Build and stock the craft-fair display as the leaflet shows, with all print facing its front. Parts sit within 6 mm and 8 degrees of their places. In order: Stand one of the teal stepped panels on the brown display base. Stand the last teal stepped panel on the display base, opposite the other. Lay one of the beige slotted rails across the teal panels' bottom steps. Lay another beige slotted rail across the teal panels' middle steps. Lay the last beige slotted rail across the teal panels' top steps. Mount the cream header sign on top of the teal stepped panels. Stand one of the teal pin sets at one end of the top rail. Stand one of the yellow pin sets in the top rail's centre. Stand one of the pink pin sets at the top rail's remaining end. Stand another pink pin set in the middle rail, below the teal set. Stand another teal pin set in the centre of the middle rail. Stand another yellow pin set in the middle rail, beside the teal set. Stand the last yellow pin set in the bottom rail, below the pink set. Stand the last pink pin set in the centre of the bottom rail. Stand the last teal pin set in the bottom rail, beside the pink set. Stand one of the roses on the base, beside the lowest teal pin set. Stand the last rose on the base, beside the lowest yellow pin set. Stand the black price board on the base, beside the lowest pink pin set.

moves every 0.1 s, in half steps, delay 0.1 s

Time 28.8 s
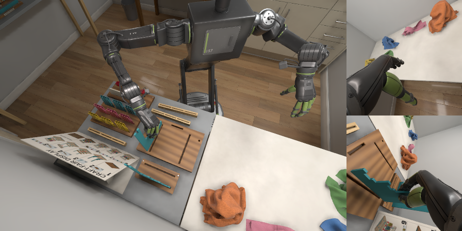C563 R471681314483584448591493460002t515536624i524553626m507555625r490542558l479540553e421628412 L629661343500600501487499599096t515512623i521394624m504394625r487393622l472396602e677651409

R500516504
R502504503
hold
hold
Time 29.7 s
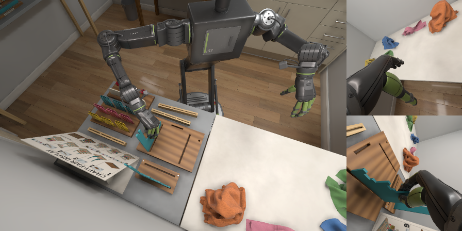C563 R471684314485584448593494463002t515536624i524553626m507554625r490542558l479540553e421628412 L629662343500600501487499599096t515512623i521394624m504394625r487393622l472396602e677651409

R504500510498500497500
R506502517497500492500
hold
hold
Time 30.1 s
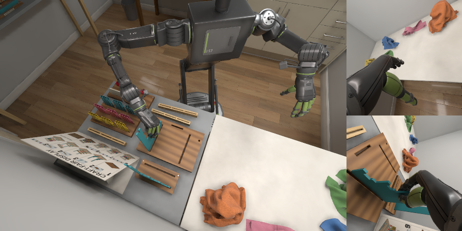C563 R471684316487584447592491463002t515536624i524553626m507554625r490542558l479540553e421629414 L629662343500600501487499599096t515512623i521394624m504394625r487393622l472396602e677651409

R501498502
hold
hold
hold
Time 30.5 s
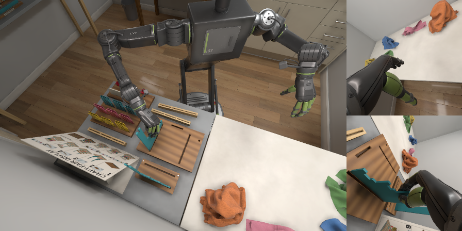C563 R472684316488584447592490463002t515536624i524553626m507555625r490542558l479540553e421629414 L629662343500600501487499599096t515512623i521394624m504394625r487393622l472396602e677651409

R502502503
R501508502497498499500
R501512502
R499510503
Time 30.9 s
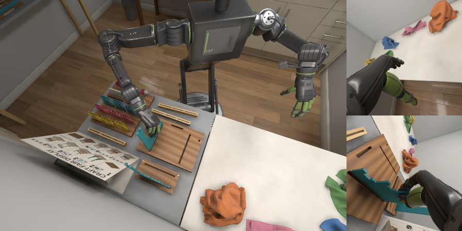C563 R472686316489584447593489464002t515536624i524553626m507555625r490542558l479540553e421629414 L629661343500600501487499599096t515512623i521394624m504394625r487393622l472396602e677651409

R501506502
R501500502
hold
hold
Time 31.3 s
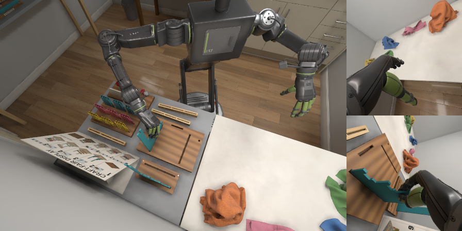C563 R471688316489584446593489464002t515536624i524553626m507555625r490542558l479540553e421629413 L629662343500600501487499599096t515512623i521394624m504394625r487393622l472396602e677651409

R501496502
R500498500501502502500
R500504500
R501508502498500501500
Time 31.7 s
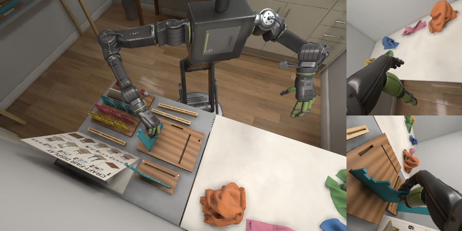C563 R471688316488584447592490463002t515536624i524553626m507554625r490542558l479540553e421629413 L629661343500600501487499599096t515512623i521394624m504394625r487393622l472396602e677651409

R503510505496500500500
R503510508
R503508508497500502500
R503504508
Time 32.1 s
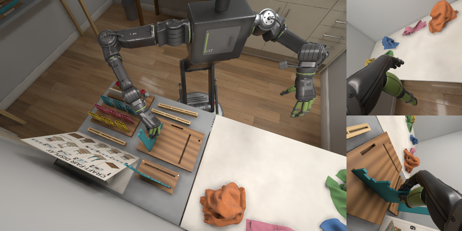C563 R471690316488583445592490463002t515536624i524553626m507555625r490542558l479540553e421629413 L629662343500600501487499599096t515512623i521394624m504394625r487393622l472396602e677651409

R503500505498500501500
hold
hold
hold
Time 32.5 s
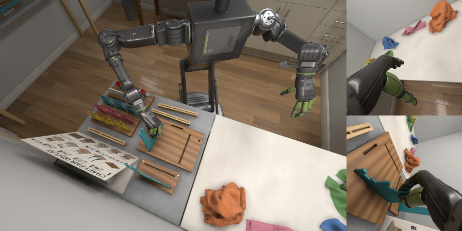C563 R472691317487582444592490463002t515536624i524553626m507555625r490542558l479540553e421629413 L629662343500600501487499599096t515512623i521394624m504394625r487393622l472396602e677651409

Rt501503499i499498499m500498499
Rt499500500i500499500m500499500
Rt500498500i500502500m500502500
Rt500496500i500505500m500505500
R499498503t500492499i501510499m500510499r500500502l500500502
Rt500494500i500510500m500508500
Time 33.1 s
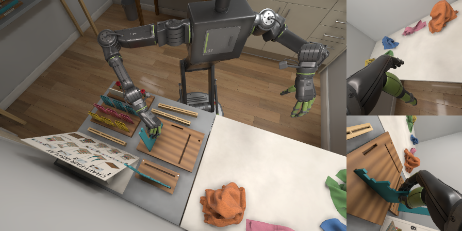C563 R472691317487582444593490463008t515533625i524556626m507558625r490542558l479540553e421629413 L629661343500600501487499599096t515512623i521394624m504394625r487393622l472396602e677651409

Rt500498500i500506500m500504500
R501498502i499502500r500500502l500500502
hold
Rr500500502
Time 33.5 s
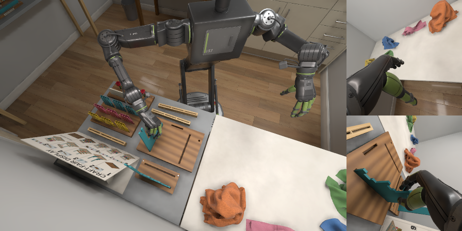C563 R472691317487582444592490463019t515529624i524564626m507563625r490541561l478540555e421629413 L629661343500600501487499599096t515512623i521394624m504394625r487393622l472396602e677651409

Rr500500502l500500502
hold
Rr499500502
Rl500500501
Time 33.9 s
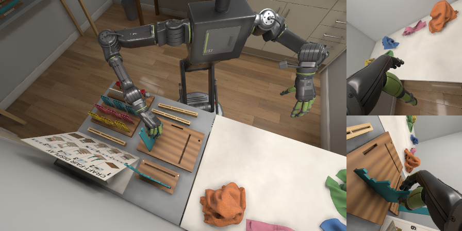C563 R472691317487582444592490463018t515530624i524564625m507563625r490541563l478540558e421629413 L629662343500600501487499599096t515512623i521394624m504394625r487393622l472396602e677651409

Rr500500502
R502486511
R505468523r500499501l501499501e498512532
R508454532r500499501
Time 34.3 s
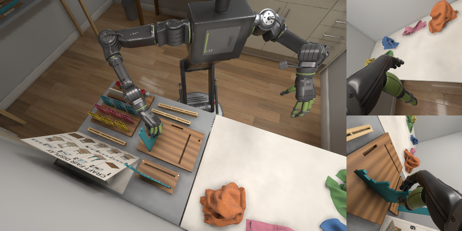C563 R472689318487582444593490463018t515530624i524564625m507563625r490541565l478540558e421629414 L629662343500600501487499599096t515512623i521394624m504394625r487393622l472396602e677651409

R509450534500504500500t500499500i500501500m499501500
R510458524500514500500t500498500i500502500m499502500
R511476510501526502500
R512484497501532502500
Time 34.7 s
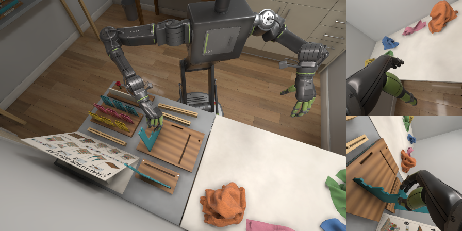C563 R473681324484582445591490459020t515529624i524564625m506564625r490540566l479539559e420631422 L629661344500600500487500599096t515512623i521394624m504394625r487393622l472396602e677652409

R513484490500534500500
R513484487500536500500
R517484485500538500500
R518484479500536500500
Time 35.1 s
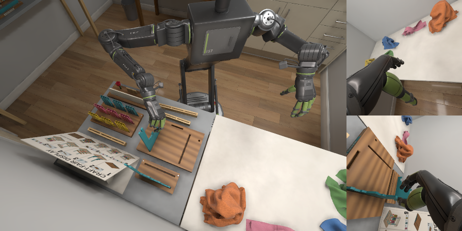C563 R476678322468582453575492434022t515528624i524565625m506565625r490540566l479539559e421630416 L629661343500600501487499599096t515512623i521394624m504394625r487393622l472396602e677652409

R519484474500536500500e517470426
R518486468500536500500e526462416
R519488462500536500500
R520490460500536500500
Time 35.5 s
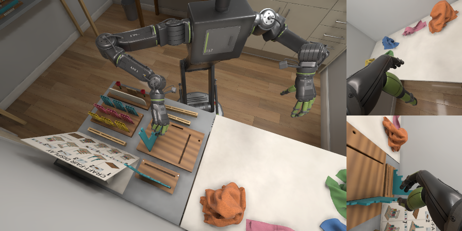C563 R479675316456582463554492416022t515528624i524566625m506565625r490540566l479539559e424624399 L629662343500600501487499599096t515512623i521394624m504394625r487393622l472396602e677651409

R519492455500536500500
R516494450500536500500
R513498445500536500500e558478419
R510500440500536500500e561478427
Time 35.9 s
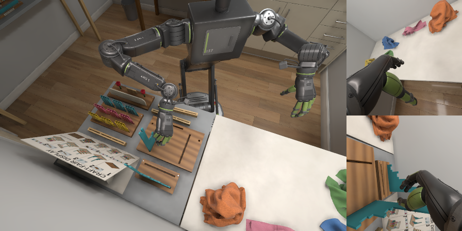C563 R482674305447582477529492405022t515528624i524566625m506565625r490540566l479539559e434618380 L629662343500600501487499599096t515512623i521394624m504394625r487393622l472396602e677651409

R505502436500536500500
R500508432500534500500
R495512428500534500500
R487516426501536502500
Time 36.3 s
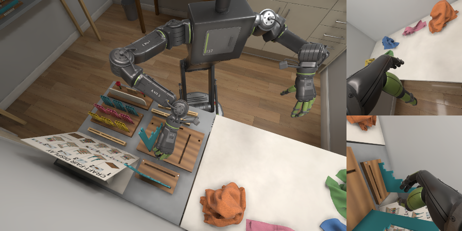C563 R483675290443582493502493400022t515528624i524566625m506565625r490540566l479539559e448615365 L629662343500600501487499599096t515512623i521394624m504394625r487393622l472396602e677651409

R481520424501536502500
R475524426500534500500e578524452
R470526429498530501500e578528459
R471522442498524501500
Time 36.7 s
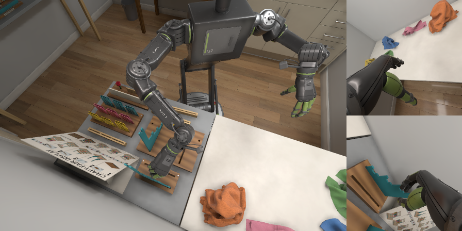C563 R478680274443581510474494404022t515528624i524566625m506565625r490540566l479539559e465619353 L629661343500600501487499599096t515512623i521394624m504394625r487393622l472396602e677651409

R477518463498518501500
R486508481498510501500
hold
hold
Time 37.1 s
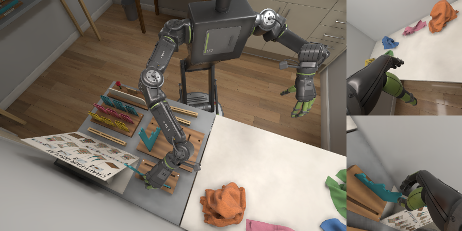C563 R475684266444581516463493407022t515528624i524566625m506565625r490540566l479539559e477625348 L629662343500600501487499599096t515512623i521394624m504394625r487393622l472396602e677651409

hold
hold
hold
R496500500
hold
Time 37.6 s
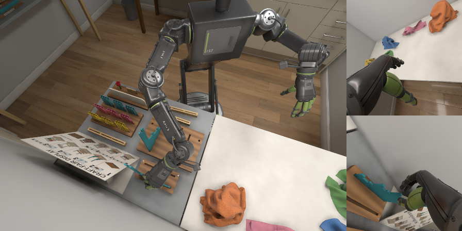C563 R475684266444581516464493407022t515528624i524566625m506565625r490540566l479539559e477625348 L629662343500600501487499599096t515512623i521394624m504394625r487393622l472396602e677651409

hold
R498500504
R492508505
R484518508501500497500
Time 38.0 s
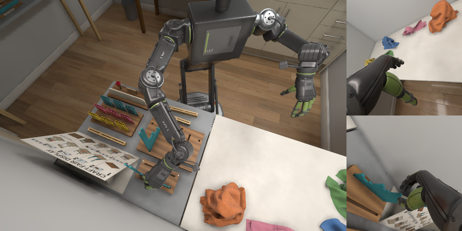C563 R474684266444581516464493407022t515528624i524566625m506565625r490540566l479539559e477625348 L629662343500600501487499599096t515512623i521394624m504394625r487393622l472396602e677651409

R481524507
R481524507
R481522507
R485520507
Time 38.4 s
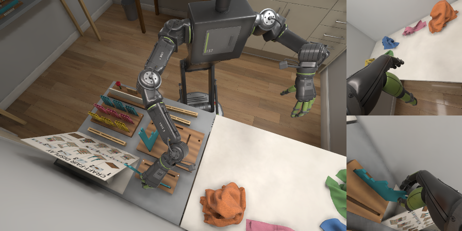C563 R470690267445582516463494407022t515528624i524566625m506565625r490540566l479539559e474627349 L629662343500600501487499599096t515512623i521394624m504394625r487393622l472396602e677651409

R492510505
hold
hold
Rt500506500i500495500m500495500
hold
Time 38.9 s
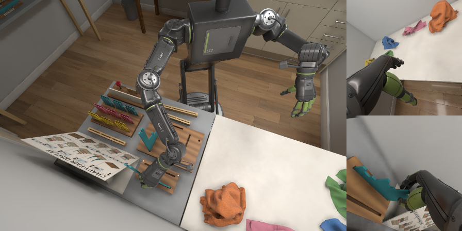C563 R468692268445582516463493407022t515528624i524566625m506565625r490540566l479539559e473629349 L629662343500600501487499599096t515512623i521394624m504394625r487393622l472396602e677651409

Ri500495500m500495500
Rt500505500i500494500m500495500
Rt500504500i500495500m500495500
Rt500504500i500494500m500495500
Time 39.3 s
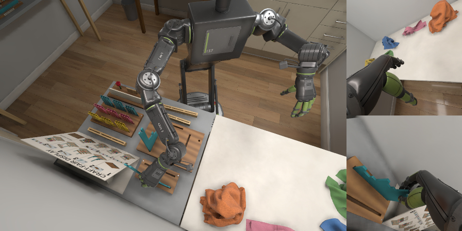C563 R468692268445582516463494407010t515534624i524560626m506559625r490540566l479539559e473629349 L629662343500600501487499599096t515512623i521394624m504394625r487393622l472396602e677651409

Rt500505500i500494500m500495500
Rt499500500i500494500m500497500
Rt500504499i499498499m500498499
Rt501508497i499498498m500498498r500500497l500500498
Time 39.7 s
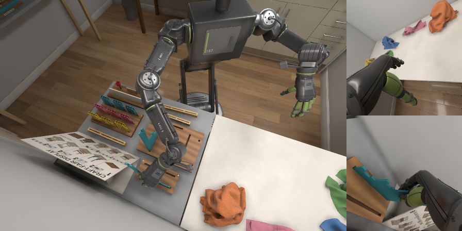C563 R469692268445582516463493407003t515536625i524554626m506555626r490540566l479539559e473629349 L629662343500600501487499599096t515512623i521394624m504394625r487393622l472396602e677651409

hold
Rt501510497i499496498m500496498r500500497l501500497
Ri499494499r500500497
Rr500500497l501501498
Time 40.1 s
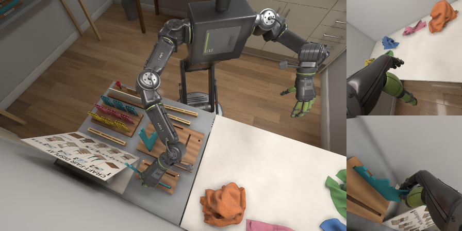C563 R468692268445582516463494407002t515538624i524555625m506555625r490540563l479539557e473629349 L629662343500600501487499599096t515512623i521394624m504394625r487393622l472396602e677651409

Rr500500497l500500498
R499496503
R499480503m500496499r500501498l500501498
R501464502500496500500
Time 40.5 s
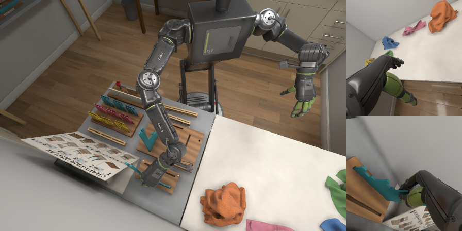C563 R468692268445582516463494407002t515537625i524554626m506555625r490540560l479540555e473629349 L629662343500600501487499599096t515512623i521394624m504394625r487393622l472396602e677651409

R506462506500486500500
R511468514500474500500r499501499e463468516
R517472520500468500500
R525474525502466499500
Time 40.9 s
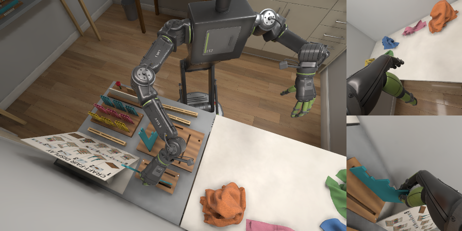C563 R470685269443582510474493404002t515537625i524554626m507555626r490541559l479541553e467623352 L629662343500600501487499599096t515512623i521394624m504394625r487393622l472396602e677651409

R529476527501464497500
R532478529501462497500
R536480532502462499500
R538480535502464499500
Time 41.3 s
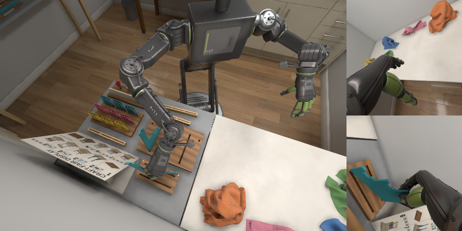C563 R475681273443582497497494400002t515537625i524554626m507555626r490542559l479541553e456619358 L629661343500600501487499599096t515512623i521394624m504394625r487393622l472396602e677651409

R541482536501464497500
R542484537501464497500
R543486539500464500500e476490522
R543488539500462500500e479492520
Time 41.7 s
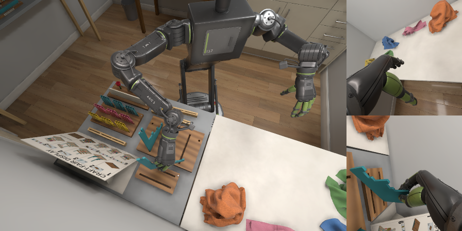C563 R484678280447583482526495403002t515537625i524554626m507555626r490542559l479541553e448617364 L629662343500600501487499599096t515512623i521394624m504394625r487393622l472396602e677651409

R543492539501462497500e479498520
R543494539501464497500e481500519
R542498537502464499500e483500518
R539500537502464499500e486502516
